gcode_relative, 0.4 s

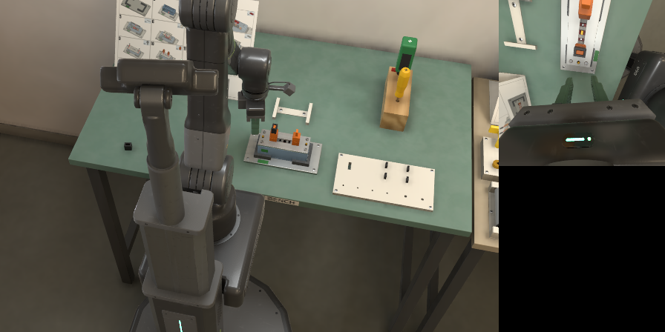R 341 -63 120, 0 -1 -100, -98 -22 0, 34. Base. Camera -758 -253 1432, 59 11 -80, 20 -98 2

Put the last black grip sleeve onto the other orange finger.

G91 G1 X-19.6 Y99.1 Z-22.2 A0.1 B-0.1 C25.5 S34.5
